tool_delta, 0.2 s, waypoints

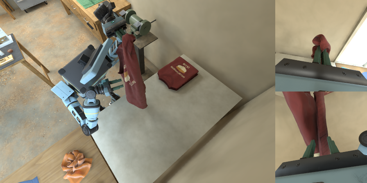R -174 790 500, 94 3 33, -33 2 94, 41. L -87 444 522, 59 17 -79, -80 0 -60, 5. Base. Camera 1215, -6 88 48, 100 7 0

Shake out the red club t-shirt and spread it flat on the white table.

R501508514499500500495 L500500500500500500495
